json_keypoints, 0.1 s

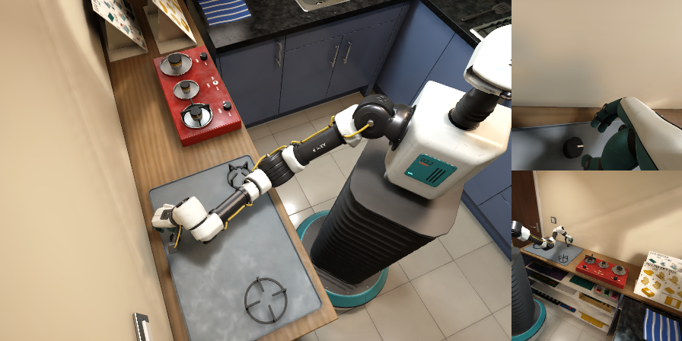R 477 -612 982, -1 0 -100, 26 -97 0, 42, tips 15 18 124, 23 75 126, 6 75 125, -10 40 66, -22 39 60. Base. Camera 618 -199 1975, -42 -24 -87, -49 87 0
{"arm": {"points": [478.0, -611.5, 1102.4, 469.3, -581.5, 982.4, 485.2, -641.6, 982.3], "thumb": [14.9, 18.2, 124.3], "index": [23.4, 75.4, 125.6], "middle": [6.0, 75.4, 125.2], "ring": [-9.8, 40.3, 66.2], "little": [-21.6, 39.3, 59.8]}, "base": [0.0, 0.0, 0.000]}

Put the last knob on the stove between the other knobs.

{"arm": {"points": [483.7, -602.5, 1084.3, 475.3, -573.0, 964.2, 491.4, -632.9, 964.4], "thumb": [15.0, 18.1, 124.3], "index": [23.6, 74.6, 125.7], "middle": [6.0, 75.0, 124.7], "ring": [-9.8, 40.3, 65.7], "little": [-21.1, 39.3, 59.4]}, "base": [0.1, 0.1, 0.000]}
